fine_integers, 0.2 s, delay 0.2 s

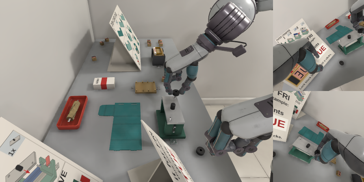R 683 113 126, 0 0 -100, 93 36 0, 9, tips 22 36 153, 24 77 154, 9 56 79. L 535 330 163, 0 0 -100, -93 -36 0, 19, tips 21 -31 153, 22 -86 155, 9 -54 92. Camera 652 580 482, 28 -73 -63, -93 -36 -1
68255,11292,12559,-17725,-25931,3,943,2164,3650,15328,2355,7685,15438,879,5581,7858,53536,33029,16279,-25921,17713,-38,1890,2138,-3056,15342,2242,-8591,15451,896,-5380,9239

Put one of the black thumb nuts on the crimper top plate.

68283,11134,11911,-17722,-25932,-2,0,2400,5297,14897,2552,6190,14966,878,5597,7869,53529,32996,16285,-25919,17713,-37,1876,2124,-3068,15341,2218,-8574,15444,893,-5388,9260
